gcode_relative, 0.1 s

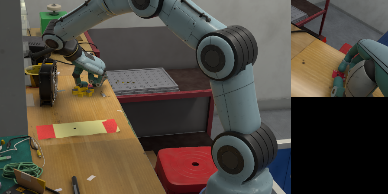R 521 -646 -4, 1 -19 -98, -100 -6 0, 7, tips 21 37 127, 21 71 129, 7 53 77, -12 49 69, -25 48 63. Camera 783 917 690, -26 -87 -42, -96 27 5

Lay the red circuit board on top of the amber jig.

G91 G1 X0.4 Y2.1 Z5.9 A0.0 B0.0 C0.0 S0.0
M100 (index) 0.4 -1.1 0.2
